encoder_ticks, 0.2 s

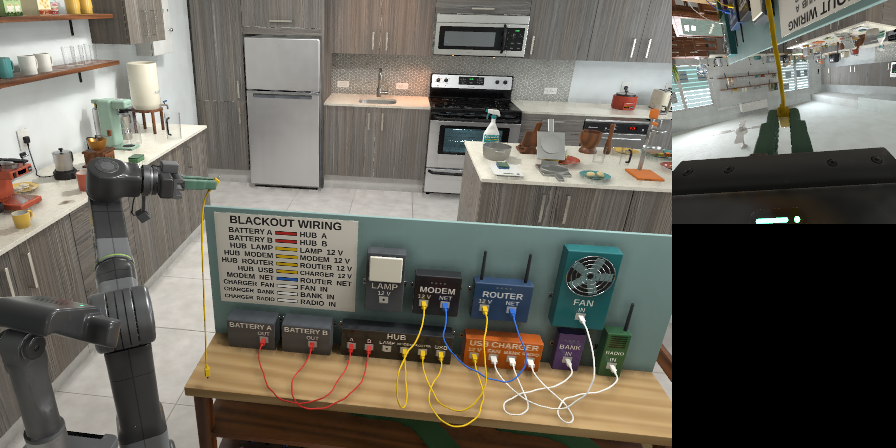R joints -33 0 68 -80 93 68, 420 -45 592, 55 -82 -18, 83 56 0, 12. Torso joints 313. Base. Camera -662 -480 983, 91 11 -40, 13 -99 2
1675,2044,2824,1137,3106,2822,12,313,0,0,2048

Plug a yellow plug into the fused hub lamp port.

1672,2045,2824,1135,3108,2822,0,313,0,-10,2048
